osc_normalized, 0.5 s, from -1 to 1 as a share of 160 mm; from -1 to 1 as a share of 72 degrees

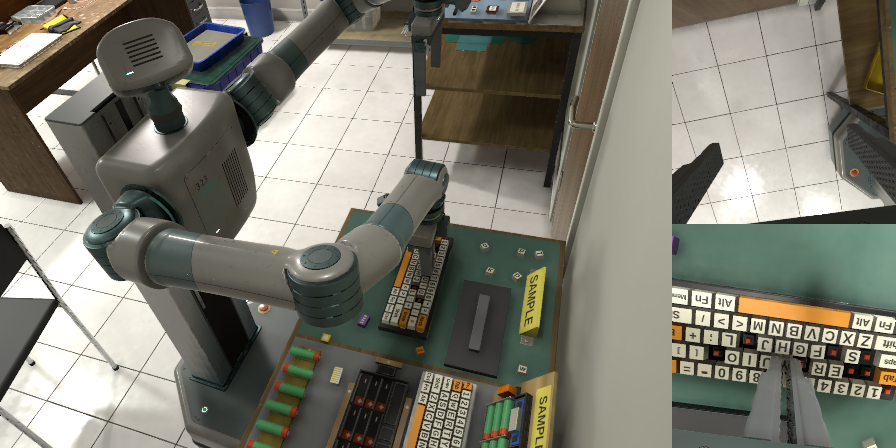R 558 73 52, 0 0 -100, -3 100 0, 7. L 444 506 268, 0 0 -100, 0 -100 0, 128. Base. Camera 768 -665 972, -35 62 -70, 92 38 -13

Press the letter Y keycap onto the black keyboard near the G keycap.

[0.000, 0.000, -0.062, 0.000, 0.000, 0.000, 0.87, 0.000, 0.000, 0.000, 0.000, 0.000, 0.000, -1.00, 0.000, 0.000, 0.000]
